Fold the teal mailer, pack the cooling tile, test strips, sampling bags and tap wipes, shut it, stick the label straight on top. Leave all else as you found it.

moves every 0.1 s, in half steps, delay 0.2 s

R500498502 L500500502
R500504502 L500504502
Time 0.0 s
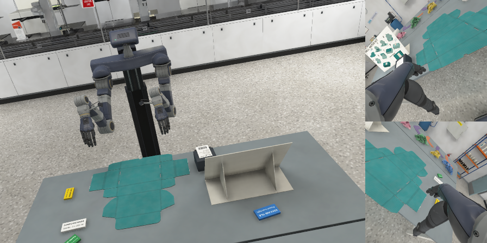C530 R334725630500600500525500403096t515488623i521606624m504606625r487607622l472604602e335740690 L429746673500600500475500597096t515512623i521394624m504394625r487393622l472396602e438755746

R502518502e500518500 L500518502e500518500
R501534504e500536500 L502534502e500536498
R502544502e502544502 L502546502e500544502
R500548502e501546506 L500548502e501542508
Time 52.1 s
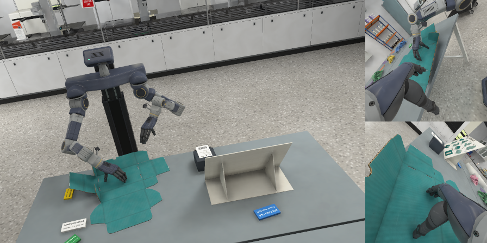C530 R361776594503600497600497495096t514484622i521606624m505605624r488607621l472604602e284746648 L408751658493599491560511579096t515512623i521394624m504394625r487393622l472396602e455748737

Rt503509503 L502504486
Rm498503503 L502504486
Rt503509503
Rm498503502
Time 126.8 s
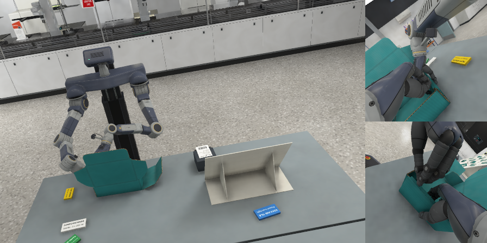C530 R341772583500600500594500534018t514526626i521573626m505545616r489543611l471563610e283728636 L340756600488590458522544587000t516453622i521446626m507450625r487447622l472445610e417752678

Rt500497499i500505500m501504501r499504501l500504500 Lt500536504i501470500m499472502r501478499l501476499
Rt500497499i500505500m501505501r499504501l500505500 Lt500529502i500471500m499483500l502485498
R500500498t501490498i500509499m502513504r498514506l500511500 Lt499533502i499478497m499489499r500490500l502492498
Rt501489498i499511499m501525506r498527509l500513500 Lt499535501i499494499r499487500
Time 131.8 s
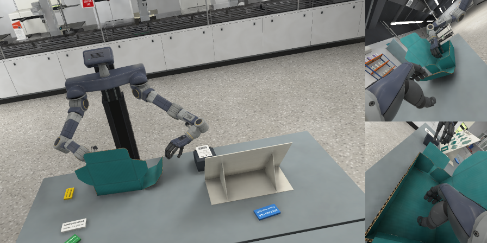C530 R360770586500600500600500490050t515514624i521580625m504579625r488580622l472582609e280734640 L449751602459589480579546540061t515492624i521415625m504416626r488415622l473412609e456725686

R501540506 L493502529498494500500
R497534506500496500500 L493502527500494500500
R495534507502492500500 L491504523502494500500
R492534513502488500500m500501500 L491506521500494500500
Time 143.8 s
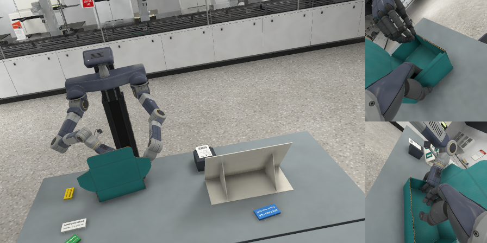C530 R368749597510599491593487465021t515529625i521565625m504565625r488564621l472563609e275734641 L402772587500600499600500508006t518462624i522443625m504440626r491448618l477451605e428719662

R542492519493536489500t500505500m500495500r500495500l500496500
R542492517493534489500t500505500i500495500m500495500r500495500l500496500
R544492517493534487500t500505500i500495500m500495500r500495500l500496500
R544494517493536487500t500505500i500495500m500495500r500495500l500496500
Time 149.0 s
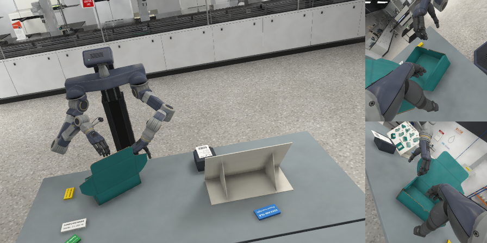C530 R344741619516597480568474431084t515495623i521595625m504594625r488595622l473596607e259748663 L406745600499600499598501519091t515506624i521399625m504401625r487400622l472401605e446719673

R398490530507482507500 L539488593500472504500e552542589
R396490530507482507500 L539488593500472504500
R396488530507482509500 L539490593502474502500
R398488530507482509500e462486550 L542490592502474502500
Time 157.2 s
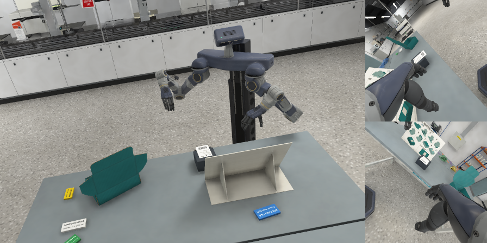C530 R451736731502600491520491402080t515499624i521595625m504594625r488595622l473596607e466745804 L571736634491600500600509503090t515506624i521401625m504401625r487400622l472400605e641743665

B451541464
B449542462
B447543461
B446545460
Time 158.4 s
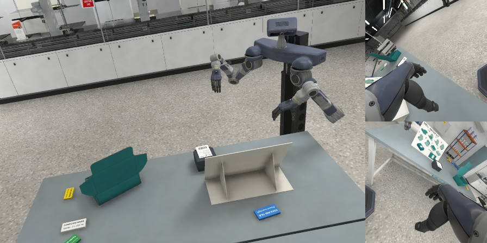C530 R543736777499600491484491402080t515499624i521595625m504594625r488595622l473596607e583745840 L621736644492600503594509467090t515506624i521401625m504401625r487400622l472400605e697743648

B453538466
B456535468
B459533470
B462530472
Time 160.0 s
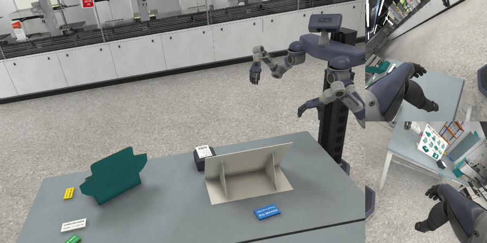C530 R610736788497600491461491408080t515499624i521595625m504594625r488595622l473596607e664745840 L653736640493600505583509446090t515506624i521401625m504401625r487400622l472400605e729743625

B492527484
B491532481
B490538477
B489543474
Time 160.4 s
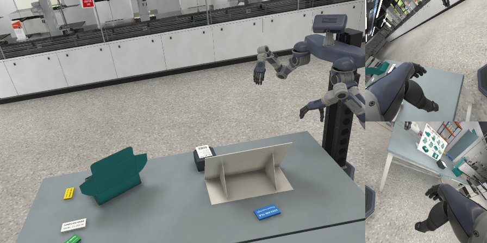C530 R619736783496600492457491410080t515499624i521595625m504594625r488595622l473596607e675745832 L655736633493600505581509442090t515506624i521401625m504401625r487400622l472400605e730743615

B487548471
B486552469
B485556467
B484560465
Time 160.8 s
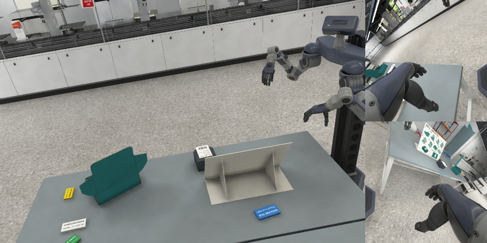C530 R634736772495600492449491415080t515499624i521595625m504594625r488595622l473596607e694745816 L657736620494600506575509435090t515506624i521401625m504401625r487400622l472400605e730743595

B484563463
B484565461
B483567460
B483568460
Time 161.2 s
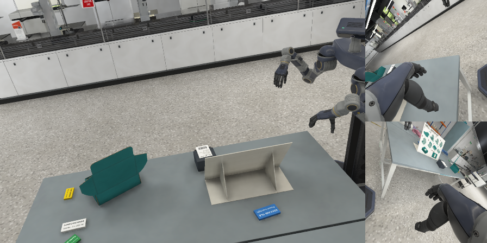C530 R653736756494600493439491421080t515499624i521595625m504594625r488595622l473596607e718745793 L658736602494600507567509426090t515506624i521401625m504401625r487400622l472400605e727743569

B483568459
B482568459
B482568460
B483567461
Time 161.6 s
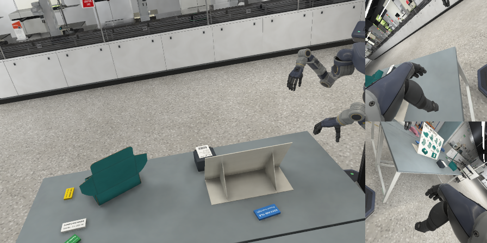C530 R671736736494600493430491429080t515499624i521595625m504594625r488595622l473596607e740745764 L657736582495600508557509418090t515506624i521401625m504401625r487400622l472400605e721743541

B484565461
B484562463
B485559465
B485555467
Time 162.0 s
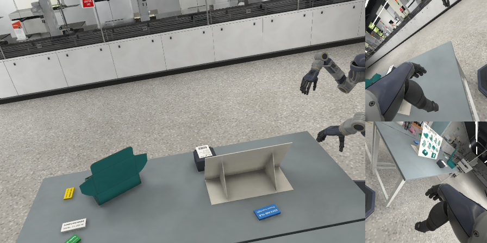C530 R686736714493600494422491438080t515499624i521595625m504594625r488595622l473596607e758745734 L653736563496600508547509412090t515506624i521401625m504401625r487400622l472400605e712743515

B486551469
B487547472
B489542475
B490537478
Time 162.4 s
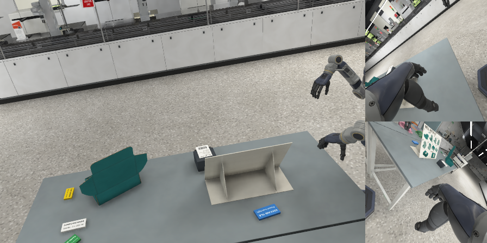C530 R696736696492600495416491446080t515499624i521595625m504594625r488595622l473596607e770745709 L649736549497600509538509408090t515506624i521401625m504401625r487400622l472400605e703743495

B492532481
B493526484
B494519488
B496513492
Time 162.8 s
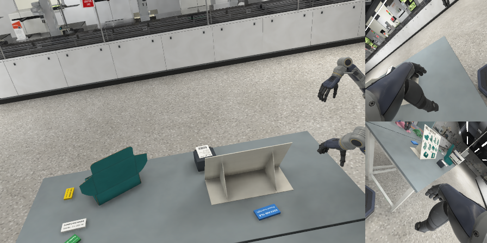C530 R701736684492600496413491452080t515499624i521595625m504594625r488595622l473596607e775745693 L645736541498600509533509406090t515506624i521401625m504401625r487400622l472400605e695743483

B498507496
hold
hold
hold
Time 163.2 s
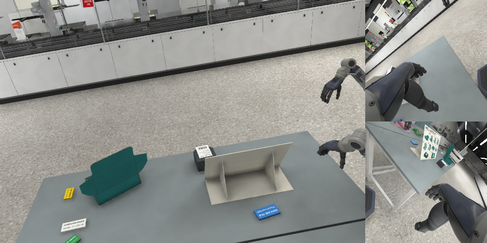C530 R703736681492600496412491453080t515499624i521595625m504594625r488595622l473596607e777745689 L644736539498600509531509405090t515506624i521401625m504401625r487400622l472400605e694743480

hold
hold
L463508484498500506500
L426518469494500510500
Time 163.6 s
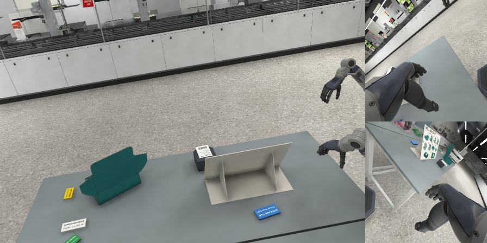C530 R703736682492600496412491453080t515499624i521595625m504594625r488595622l473596607e777745689 L644736539498600509531509405090t515506624i521401625m504401625r487400622l472400605e694743481

L415522465492502514500
L416522463492502514500
L416520463492500514500e475482497
L416520463492500514500
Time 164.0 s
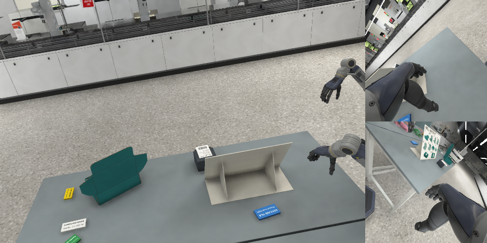C530 R703736682492600496412491453080t515499624i521595625m504594625r488595622l473596607e777745689 L626741532489599504529507405090t515506624i521401625m504401625r487400622l472400605e689742481

L416520463492502516500
L415520465492502516500
L415520465492500514500
L415520465492500514500
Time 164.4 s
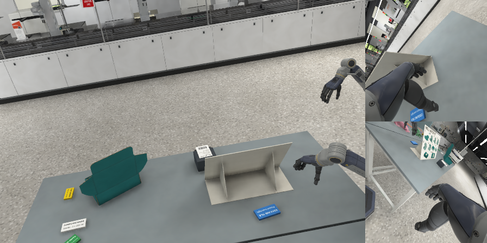C530 R703736682492600496412491453080t515499624i521595625m504594625r488595622l473596607e777745689 L606746523479598499528505404090t515506624i521401625m504401625r487400622l472400605e682738482

L415520465492500514500e467478507
L416520463492502516500
L416520463492502516500
L417522466494500515500
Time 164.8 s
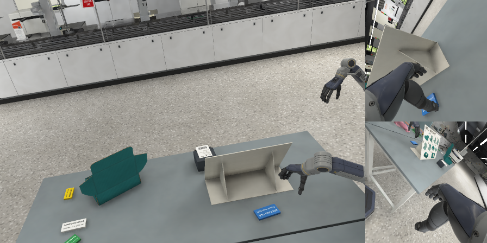C530 R703736682492600496412491453080t515499624i521595625m504594625r488595622l473596607e777745689 L586750515469595493527502404090t515506624i521401625m504401625r487400622l472400605e674733484

L419532471496500511500
L424544475495500509500
L429556479
L438558482
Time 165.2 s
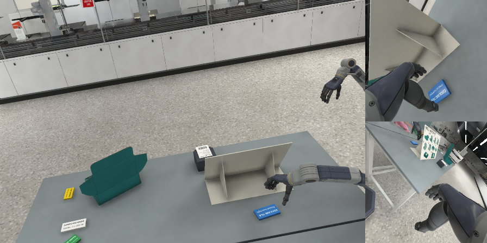C530 R703736682492600496412491453080t515499624i521595625m504594625r488595622l473596607e777745689 L567758508462592490526500403090t515506624i521401625m504401625r487400622l472400605e664728490

L463536490
hold
hold
hold
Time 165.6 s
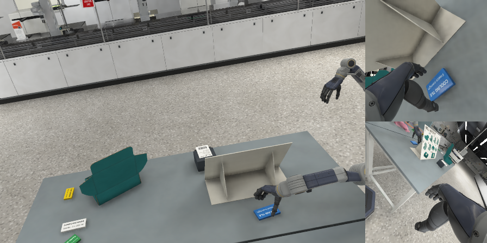C530 R702736682492600496412491453080t515499624i521595625m504594625r488595622l473596607e777745689 L558767506461592489526500403090t515506624i521401625m504401625r487400622l472400605e657725496

hold
hold
hold
L504498500
hold
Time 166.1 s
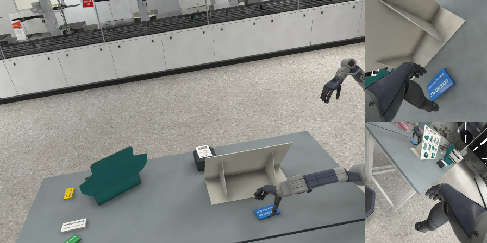C530 R703736682492600496412491453080t515499624i521595625m504594625r488595622l473596607e777745689 L558766506461591489526500404090t515506624i521401625m504401625r487400622l472400605e657725496

hold
hold
L504522500t499490500i500509500m500509500r500508500l500504502
L505544498t500486500i500513500m500512500r500512500l500507503
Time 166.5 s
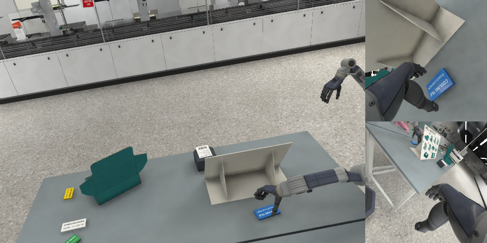C530 R703736682492600496412491453080t515499624i521595625m504594625r488595622l473596607e777745689 L559766506461591489526500404090t515506624i521401625m504401625r487400622l472400605e657725496

L504542500t500487500i500512500m500512500r500512500l500508503
L502528501t500487500i500512500m500512500r500512500l500509503
L502514501t500498500i500501500m499500500r500507500l500509501
Lt500492500i500504500m500501500r500506500l500509501
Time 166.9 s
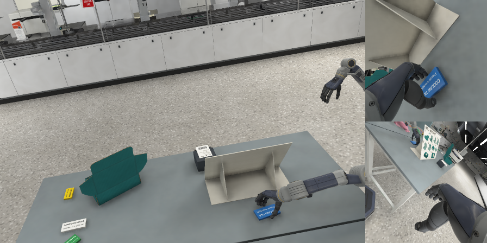C530 R703736682492600496412491453080t515499624i521595625m504594625r488595622l473596607e777745689 L559775506461591489526500404060t515491624i520416625m504415625r487415622l472409608e658728497

Lt501483498i501509499m500503499r500504500l500507500
Lt501474496i501515499m500508499l500503500
Lt501476496i501516499
Lt502476495i500518498m500509499r500502500l500502500
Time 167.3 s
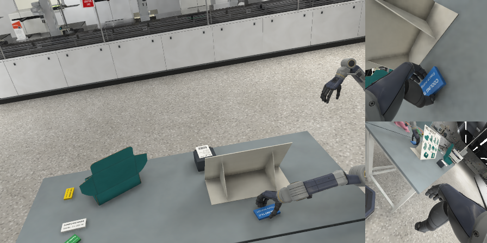C530 R703736682492600496412491453080t515499624i521595625m504594625r488595622l473596607e777745689 L559775506460591490526501404053t515484624i520417625m504417625r487421622l473419609e658729497

Lr500502500
Ll500502500
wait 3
L503502499
L503492499
L503476499e500484489
L503446499
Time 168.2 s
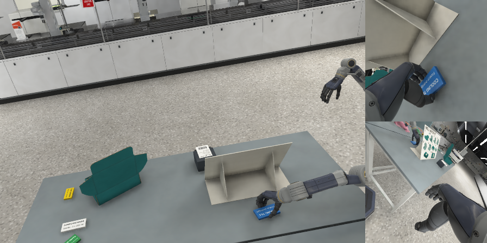C530 R703736682492600496412491453080t515499624i521595625m504594625r488595622l473596607e777745689 L559775506461591490526501404052t515484624i520417625m504418625r487423622l473422609e658728497

L503426499
L504448501
hold
hold
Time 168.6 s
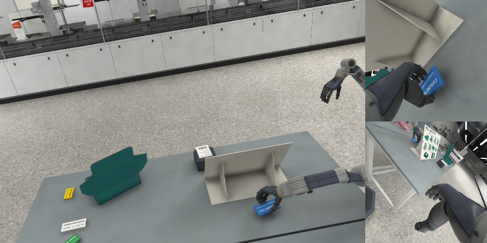C530 R703736681492600496412491453080t515499624i521595625m504594625r488595622l473596607e777745689 L559764506461591489526500404051t515483624i521416625m504419625r487423622l473422609e658724494

hold
L526460506
L551426513
L566428517
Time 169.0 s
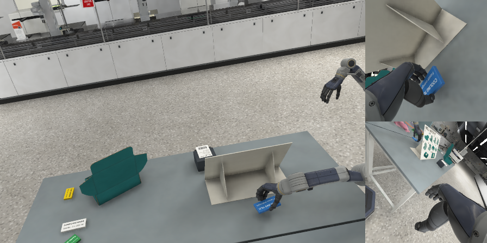C530 R702736682492600496412491453080t515499624i521595625m504594625r488595622l473596607e777745689 L560762506461592489526500404051t516483624i521416625m504419625r487423622l473422609e660725492

L571442521
L579460529e550524470
L588476534e555532474
L593484536e555536481
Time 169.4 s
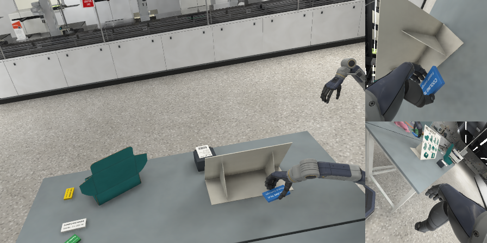C530 R703736682492600496412491453080t515499624i521595625m504594625r488595622l473596607e777745689 L574748510460591489527500404051t516483624i521416625m504419625r487423622l473422609e670729485

L593484536e553534486
L595486537e550532492
L595486537e549530495
L592486538e545526496
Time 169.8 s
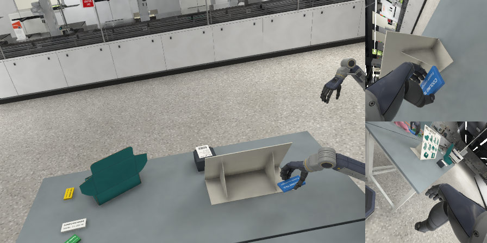C530 R703736682492600496412491453080t515499624i521595625m504594625r488595622l473596607e777745689 L594744518460591489527500404051t516483624i521416625m504419625r487423622l473422609e683737481

L592486538e542524497
L593486536e539522500
L593484536e538520502
L595484537e535518503
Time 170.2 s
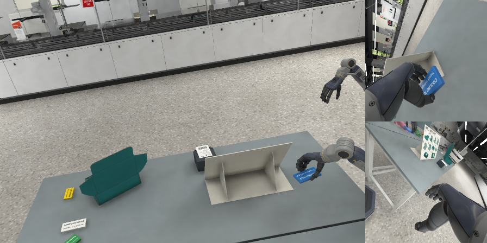C530 R703736682492600496412491453080t515499624i521595625m504594625r488595622l473596607e777745689 L615741526460591489527500404051t516483624i521416625m504419625r487423622l473422609e692743481

L595486537t502476495i499519498m501505500e532516502
L593486536e528512500
L586486533e522506498
L554492521
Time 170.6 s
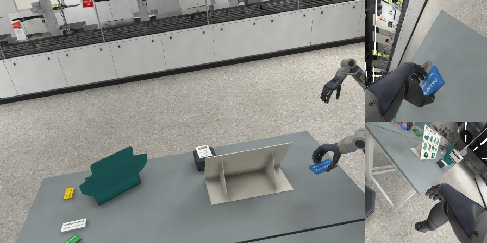C530 R703736682492600496412491453080t515499624i521595625m504594625r488595622l473596607e777745689 L636738534460591489527500404051t516483624i521416625m504419625r487423622l473422609e700746481

L519498507
hold
hold
hold
